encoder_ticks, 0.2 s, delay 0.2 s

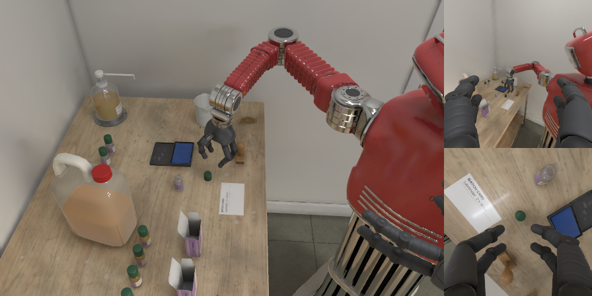R joints 92 114 -91 133 -98 86 -86, 259 -522 89, 9 -10 -99, 26 -96 12, 43, tips 18 -30 147, 18 30 147, -18 30 147, -18 -30 147. L joints 66 22 -11 109 -54 82 -107, 362 59 491, -33 -94 -7, -95 33 1, 126, tips 18 74 147, 18 -74 147, -18 -74 147, -18 74 147. Torso joints 445. Camera 806 134 967, -47 -54 -70, -75 66 0
3099,3340,1010,3560,934,3023,1073,43,18,-30,147,18,30,147,-18,30,147,-18,-30,147,2796,2298,1920,3293,1429,2977,834,126,18,74,147,18,-74,147,-18,-74,147,-18,74,147,445

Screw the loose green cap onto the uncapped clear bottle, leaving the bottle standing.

3065,3290,961,3467,963,2973,1030,43,18,-29,146,18,30,147,-18,30,147,-18,-30,147,2796,2298,1920,3293,1429,2977,834,126,18,74,147,18,-74,147,-18,-74,147,-18,74,147,445
